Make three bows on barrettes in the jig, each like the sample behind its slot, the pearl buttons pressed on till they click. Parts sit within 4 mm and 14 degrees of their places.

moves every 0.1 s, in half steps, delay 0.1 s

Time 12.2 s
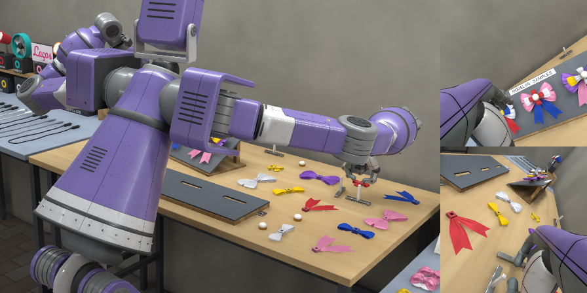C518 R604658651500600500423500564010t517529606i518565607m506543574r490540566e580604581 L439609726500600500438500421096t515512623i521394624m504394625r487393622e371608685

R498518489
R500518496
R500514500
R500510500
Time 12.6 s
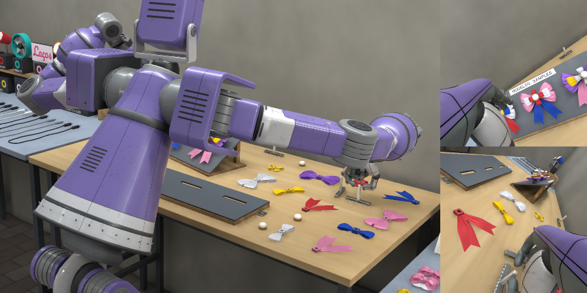C518 R604662648499600500423499563010t517529606i518565607m506543574r490540566e580605580 L439609726500600500438500421096t515512623i521394624m504394625r487393622e371608685

hold
R500502500
Rt500503500i500498500
Rt500505500i500496501
Ri500495501
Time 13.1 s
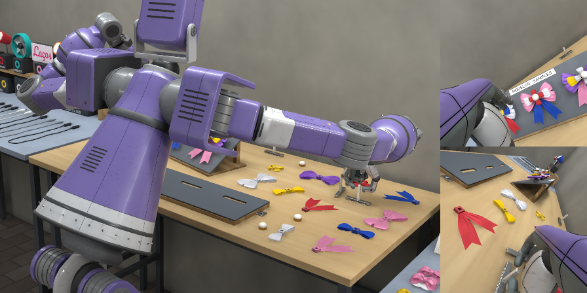C518 R604663648499600500423499563009t517530607i518564607m506543574r490540566e580606580 L439609726500600500438500421096t515512623i521394624m504394625r487393622e371608685

Ri500495500
Ri501494500
Rt500501500i501494500
Rt501502500i501495500
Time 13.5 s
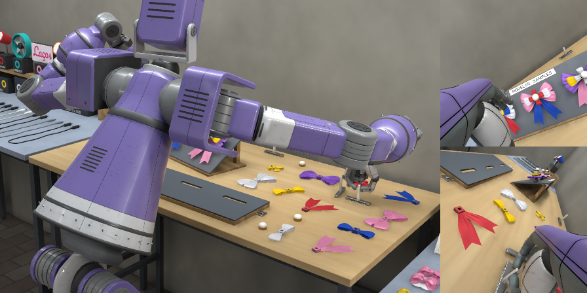C518 R604663648499600500423499563002t517534607i518559608m506543574r490540566e580606580 L439609726500600500438500421096t515512623i521394624m504394625r487393622e371608685

Rt500503500i500494499
Rt500503500i500496499
Rt500500499i500498499
Rt501504496i501495496m500500498r500500498
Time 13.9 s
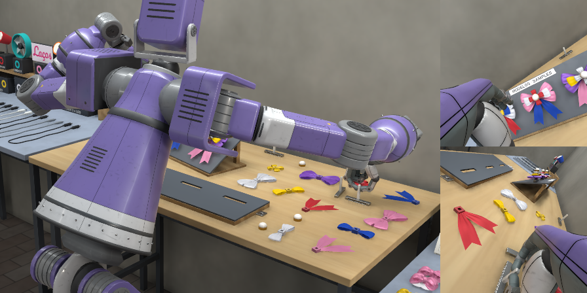C518 R604663648499600500423499563000t517536607i519554609m506543574r490540566e580606580 L439609726500600500438500421096t515512623i521394624m504394625r487393622e371608685

Rt501509494i502491494m500500497r500500497
Rt501510495i502491494m500500497
Rt501510495i502490494m500500497r500500497
Rm500500497r500500497
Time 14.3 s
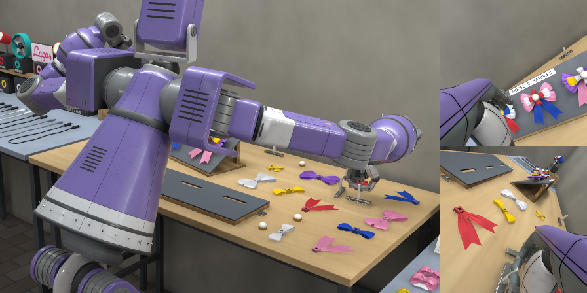C518 R604663648499600500423499563000t518536605i519553607m506543571r490540563e580606580 L439609726500600500438500421096t515512623i521394624m504394625r487393622e371608685

Rt501510495m500500497
Rm500500497r500500497
hold
Rm500500497r500501497
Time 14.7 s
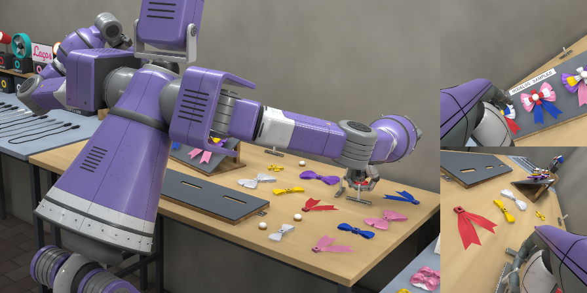C518 R604663648499600500423499563000t518536606i520553608m506543567r490540559e580606580 L439609726500600500438500421096t515512623i521394624m504394625r487393622e371608685

R500498500
R500488500m500500497r500501498
R496476500
R479464503498500501500e504480484
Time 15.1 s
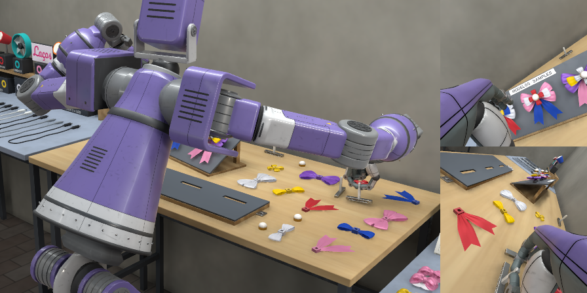C518 R604661648499600500423499563000t518536606i520553608m506544564r490542557e580606580 L439609726500600500438500421096t515512623i521394624m504394625r487393622e371608685

R459456509497500502500m500501499r500501499
R429466514495500503500
R405482517494500506500
R388492519491500508500
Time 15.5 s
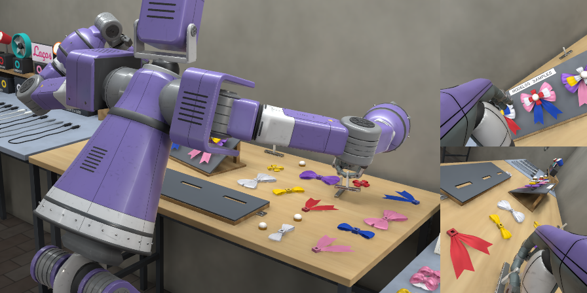C518 R592654651498600497423500563000t518536606i520553608m506544563r490543556e581602576 L439609726500600500438500421096t515512623i521394624m504394625r487393622e371608685

R382494522491500508500e500500496
R381498523492498510500e499500503
R382498522493498509500e500502516
R381498523491500508500
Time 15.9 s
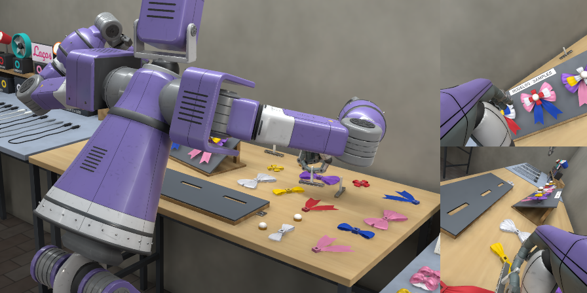C518 R564653655492599490422500563000t518536606i520553608m506544563r490543556e581603575 L439609726500600500438500421096t515512623i521394624m504394625r487393622e371608685

R381496523491500508500
R383496523493500509500
R383496523493500509500
R382496522491500508500e492506554
